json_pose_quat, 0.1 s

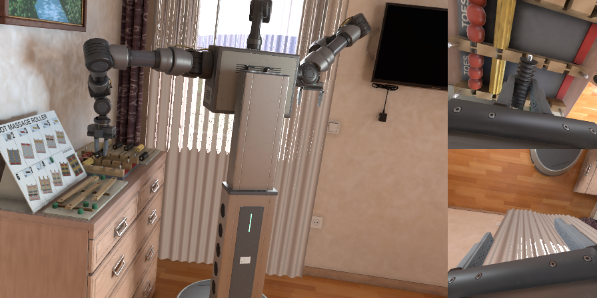R 343 -450 348, 0 0 -100, 0 100 0, 110. L 164 604 84, 0 0 -100, -36 -93 0, 27. Base. Camera -1693 612 601, 93 -28 -24, -26 -96 11
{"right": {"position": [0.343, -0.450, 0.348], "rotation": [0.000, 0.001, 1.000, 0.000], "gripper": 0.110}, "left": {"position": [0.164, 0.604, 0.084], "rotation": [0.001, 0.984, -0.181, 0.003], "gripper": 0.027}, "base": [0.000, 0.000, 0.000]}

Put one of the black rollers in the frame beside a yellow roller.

{"right": {"position": [0.344, -0.451, 0.347]}, "left": {"position": [0.149, 0.615, 0.070], "rotation": [-0.002, 0.983, -0.181, 0.000], "gripper": 0.000}}
